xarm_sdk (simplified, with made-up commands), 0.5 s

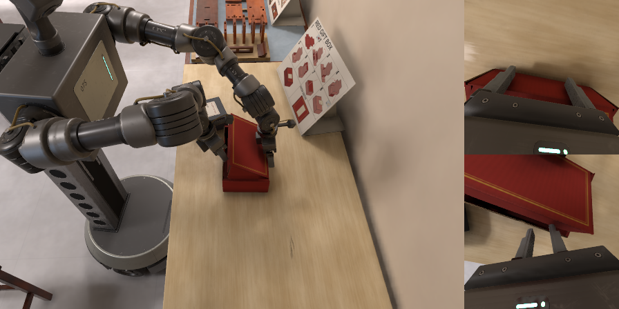R 494 -34 128, 34 3 -94, 61 -77 20, 30. L 668 47 52, 17 1 -99, 9 -100 1, 100. Base. Camera 599 -663 1028, -6 57 -82, 99 10 0
right.set_servo_cartesian([494.1, -34.0, 127.8, 168.0, -16.1, 41.7])
right.set_gripper_position(235)
left.set_servo_cartesian([668.5, 47.3, 52.3, 179.7, -9.8, 5.2])
left.set_gripper_position(774)
base.move(0.0, 0.0, 0.0)

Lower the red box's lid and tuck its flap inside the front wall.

right.set_servo_cartesian([486.0, -35.4, 95.0, 171.1, -12.0, 41.0])
right.set_gripper_position(237)
left.set_servo_cartesian([668.1, 46.7, 50.8, 179.8, -9.7, 4.9])
base.move(-0.1, 0.0, 0.0)
